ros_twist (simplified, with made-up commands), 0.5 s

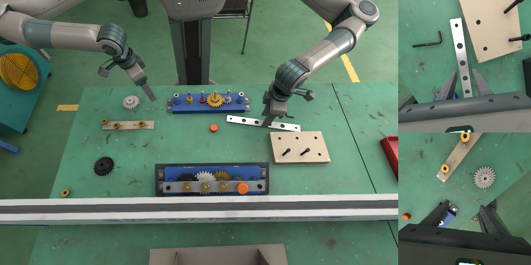R 389 -255 99, -6 14 -99, -91 -41 0, 92. L 587 205 43, 0 0 -100, 94 -35 0, 47. Base. Camera 933 -126 736, -44 7 -90, 18 98 -1

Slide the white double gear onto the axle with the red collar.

right_twist: {linear: {x: -0.032, y: -0.143, z: -0.066}, angular: {x: 0.08, y: 0.03, z: 0.04}}
right_gripper: {position: 0.092}
left_twist: {linear: {x: 0.000, y: -0.001, z: 0.000}, angular: {x: 0.00, y: 0.00, z: 0.00}}
left_gripper: {position: 0.047}
cmd_vel: {linear: {x: 0.000, y: 0.000}, angular: {z: 0.000}}
